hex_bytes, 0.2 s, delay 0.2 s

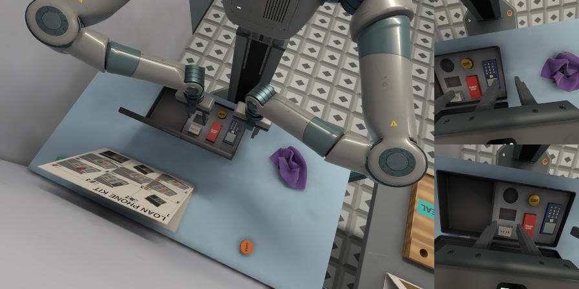R -57 814 385, 0 100 0, 92 0 -40, 56. L 141 801 319, 0 100 0, 91 0 -40, 46. Base. Camera 903, 3 95 31, 100 -3 0

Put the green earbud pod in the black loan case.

8008077FF8008008009098038088008077FF800A368047ED800
